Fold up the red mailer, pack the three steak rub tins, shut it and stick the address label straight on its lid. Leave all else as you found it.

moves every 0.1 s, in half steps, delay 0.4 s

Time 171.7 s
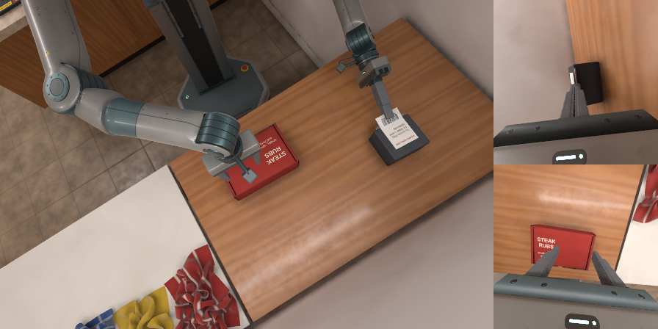C572 R466683299499600501412500452083e386615329 L577709343529525407488597522000e531672484

L445444499
L418460486
L390474475
L369486467e429562471
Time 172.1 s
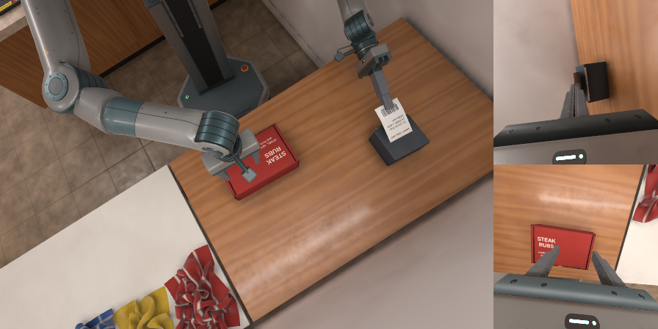C572 R466683300499600500412500452083e386615329 L575699347529525408488597523000e534669490

L360492463e419568462
L358494460e410566456
L356496459e404566451
L356498459e398562448
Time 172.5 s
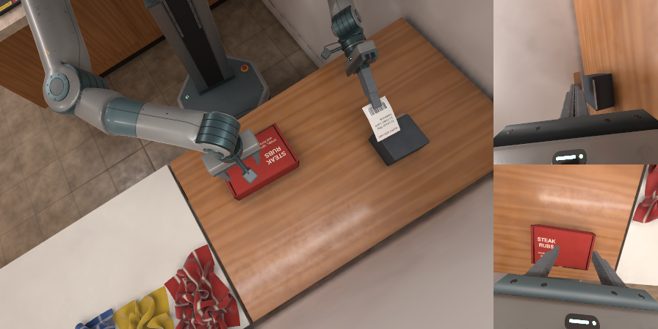C572 R466683300499600501412500452083e386615329 L561693345529525408488597523000e531671492

L354498458e393558445
L354498458500498500500e389552444
L353496460e385546444
L353496460e380540444
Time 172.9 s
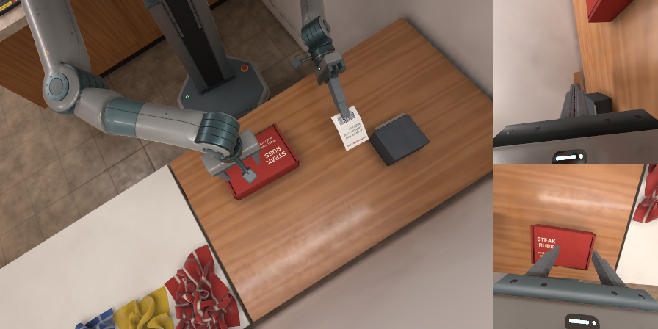C572 R466683300499600501412500452083e386615329 L539693338529525408488597523000e516682486

L353496460e378532445
R496500503 L356496459e375526446
R496504503 L356498459e373520447
R498506504 L356498459e369512450
